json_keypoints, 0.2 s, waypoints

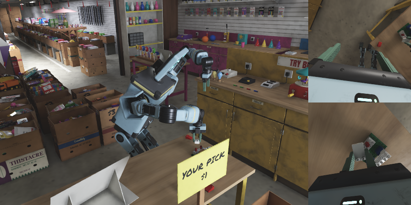R 470 -125 96, 0 0 -100, 95 32 0, 31. L 434 248 362, 1 0 -100, 0 -100 0, 110. Base. Camera 842 -1535 984, -41 83 -38, 90 43 -4
{"right": {"points": [470.0, -125.0, 216.3, 446.1, -132.7, 96.2, 494.0, -116.6, 96.3]}, "left": {"points": [432.6, 247.8, 482.3, 433.7, 183.2, 362.1, 433.5, 313.2, 362.5]}, "base": [0.0, 0.0, 0.000]}

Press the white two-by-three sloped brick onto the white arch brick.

{"right": {"points": [501.9, -144.1, 226.2, 493.8, -150.3, 106.2, 510.3, -138.3, 106.2]}}
